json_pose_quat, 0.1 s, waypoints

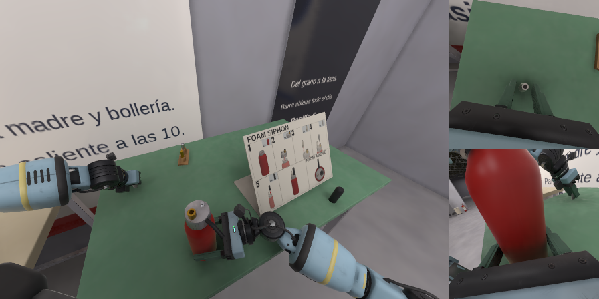R 368 129 55, -29 94 -19, 95 30 0, 76. L 532 485 27, 51 25 -83, 45 -89 0, 33. Base. Head 12 37. Camera 200 18 524, 78 17 -60, 21 -98 0
{"right": {"position": [0.368, 0.129, 0.055], "rotation": [0.512, -0.455, -0.622, -0.379], "gripper": 0.076}, "left": {"position": [0.532, 0.485, 0.027], "rotation": [0.066, -0.929, -0.222, -0.288], "gripper": 0.033}, "base": [0.000, 0.000, 0.000], "head": [0.210, 0.647]}

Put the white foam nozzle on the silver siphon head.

{"right": {"position": [0.368, 0.128, 0.055], "rotation": [0.511, -0.452, -0.623, -0.383], "gripper": 0.064}, "left": {"position": [0.534, 0.486, 0.024], "rotation": [0.068, -0.929, -0.219, -0.290]}, "head": [0.208, 0.647]}
